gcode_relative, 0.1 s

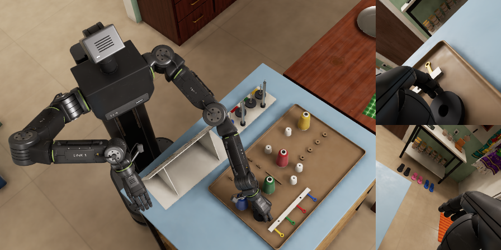R 534 -119 423, 0 0 -100, 100 0 0, 81, tips 13 -10 103, 18 89 104, 3 90 105, -11 90 102, -24 88 86. L 693 276 17, 1 0 -100, -97 -26 -1, 53, tips 13 -6 105, 20 -69 105, 5 -74 105, -8 -33 55, -18 -32 50. Base. Camera 1179 -143 1763, -51 18 -84, 49 86 -11

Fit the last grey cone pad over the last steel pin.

T2 G91 G1 X0.0 Y0.0 Z0.0 A0.0 B0.0 C0.0 S36.1
T2 M100 (thumb) -0.1 -6.5 -0.5
T2 M100 (index) 0.1 3.4 -0.5
T2 M100 (ring) 0.0 -0.5 -1.1
